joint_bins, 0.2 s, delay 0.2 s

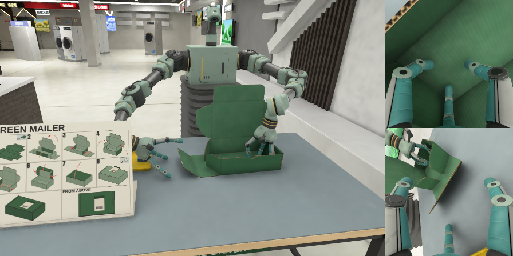R joints 62 42 -70 35 -76 109 -143, 565 -300 52, 2 89 -46, 0 -46 -89, 142, tips 0 -82 146, 71 41 147, -71 41 147. L joints 82 23 -98 75 -110 83 -71, 566 85 22, -3 -19 -98, -13 -97 19, 68, tips 0 42 146, 36 -21 147, -36 -21 147. Torso joints 325. Base. Camera 1437 -387 553, -90 18 -39, 19 98 2

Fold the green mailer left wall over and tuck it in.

128 128 128 129 128 127 128 255 128 128 128 128 128 128 128 128 128 128 128 128 128 128 128 128 146 128 128 128 129 128 127 128 129 128 128 128 128 128
